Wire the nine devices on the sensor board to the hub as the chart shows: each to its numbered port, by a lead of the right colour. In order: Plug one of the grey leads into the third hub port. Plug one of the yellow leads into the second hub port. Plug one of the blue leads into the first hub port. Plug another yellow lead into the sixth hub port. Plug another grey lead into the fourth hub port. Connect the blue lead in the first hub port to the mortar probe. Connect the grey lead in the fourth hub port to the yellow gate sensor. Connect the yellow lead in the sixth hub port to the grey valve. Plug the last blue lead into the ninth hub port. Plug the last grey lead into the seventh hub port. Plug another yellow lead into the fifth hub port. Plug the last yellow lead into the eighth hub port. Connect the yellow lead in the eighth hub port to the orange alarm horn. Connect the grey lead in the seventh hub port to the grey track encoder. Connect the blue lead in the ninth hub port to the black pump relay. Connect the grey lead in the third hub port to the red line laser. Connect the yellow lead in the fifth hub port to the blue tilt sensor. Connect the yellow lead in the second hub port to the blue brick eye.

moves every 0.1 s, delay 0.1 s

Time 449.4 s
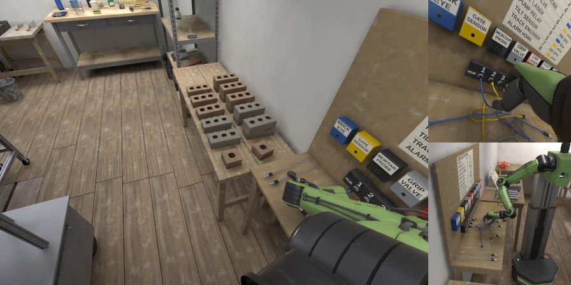C546 R609663337548587513587451498015t515526625i515568626m507543574r490540566e602598280 E466546

R509505490493496498500
R513507485489495498500
R515509482486494498500
R517510481485492498500
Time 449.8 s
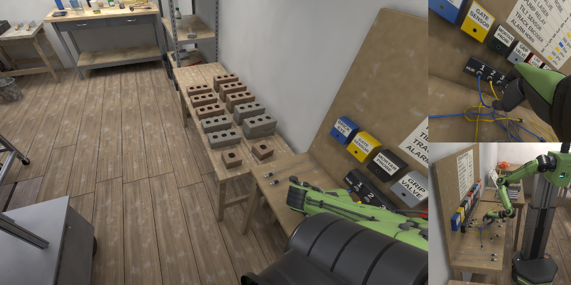C546 R612665333550586506586450507015t515526625i515568626m507543574r490540566e603596278 E466546

R518510480484492498500
R518511479484492498500
R518511478484493499500
R518511479484493499500
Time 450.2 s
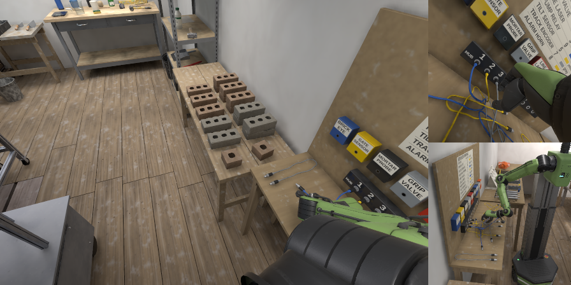C546 R621670322553584490582452532015t515526625i515568626m507543574r490540566e607592273 E466546

R518512479484492500500
R517513480484492501500
R517513480484492501500
R517514480484493501500
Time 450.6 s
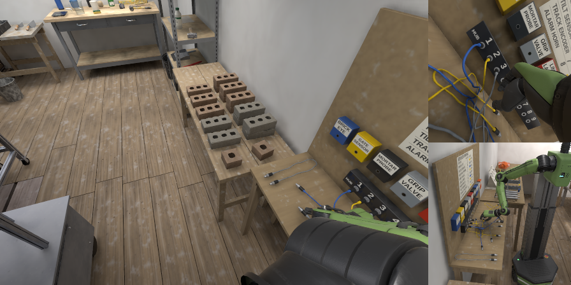C546 R629675313555580477577462552015t515526625i515568626m507543574r490540566e609589270 E466546

R516515481484493502500
R515515482484492503500
R514514482485493503500
R512512485488494503500
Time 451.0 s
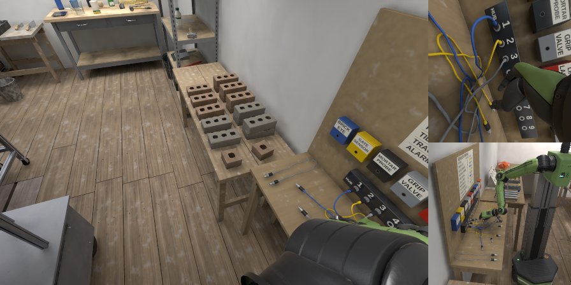C546 R637681304557574464571479568015t515526625i515568626m507543574r490540566e610589266 E466546

R510511487490495503500
R508509490492496502500
R506506493494497501500
R502503496497498501500
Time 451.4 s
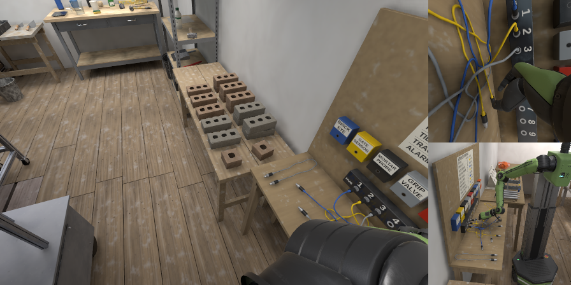C546 R641685299557571458567490574015t515526625i515568626m507543574r490540566e609589264 E466546

hold
hold
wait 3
R500500501
hold
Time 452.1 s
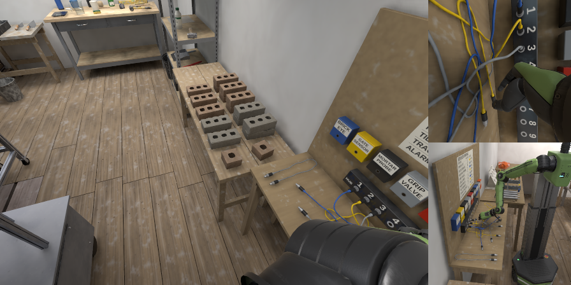C546 R641686298557570457565493575015t515526625i515568626m507543574r490540566e610589263 E466546

hold
hold
R509504502t500502500i500498500
R518508504t501512497i501489497m500501499r500501499
